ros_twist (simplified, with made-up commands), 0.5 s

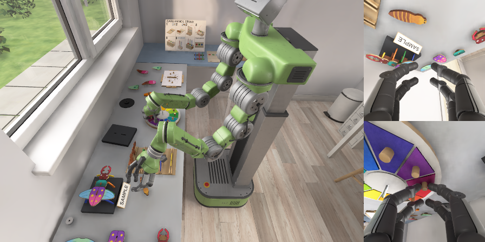R 549 -66 45, 25 -49 -84, 90 43 1, 12, tips 18 -13 147, 18 15 147, -18 9 145, -18 -9 145. L 529 457 154, 50 39 -77, -61 79 0, 25, tips 18 21 146, 18 -21 147, -18 -20 147, -18 20 147. Base. Camera 355 803 840, -1 -72 -70, -100 0 2

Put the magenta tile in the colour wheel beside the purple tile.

right_twist: {linear: {x: 0.000, y: 0.001, z: 0.000}, angular: {x: 0.00, y: 0.00, z: 0.00}}
right_gripper: {position: 0.025}
right_thumb: {thumb_x: 0.000, thumb_y: -0.013, thumb_z: 0.000}
right_index: {index_x: 0.000, index_y: 0.006, index_z: 0.000}
right_middle: {middle_x: 0.000, middle_y: 0.017, middle_z: 0.002}
right_ring: {ring_x: 0.000, ring_y: -0.017, ring_z: 0.002}
left_twist: {linear: {x: 0.000, y: 0.000, z: 0.000}, angular: {x: 0.00, y: 0.00, z: 0.00}}
left_gripper: {position: 0.026}
left_thumb: {thumb_x: 0.000, thumb_y: 0.000, thumb_z: 0.000}
left_index: {index_x: 0.000, index_y: 0.000, index_z: 0.000}
left_middle: {middle_x: 0.000, middle_y: 0.000, middle_z: 0.000}
left_ring: {ring_x: 0.000, ring_y: 0.000, ring_z: 0.000}
cmd_vel: {linear: {x: 0.000, y: 0.000}, angular: {z: 0.000}}
